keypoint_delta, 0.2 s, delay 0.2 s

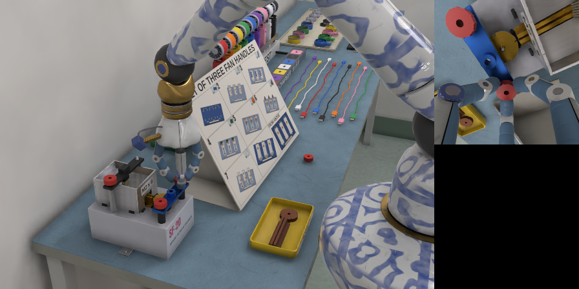R -76 585 906, 1 100 1, -16 -1 99, 20, tips 0 -18 146, 15 8 145, -15 9 146. Base. Camera 714, 0 49 87, 100 0 0

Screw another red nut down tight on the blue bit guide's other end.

R500499500478501522525501480t500513494i483493491m514490492 B500500500
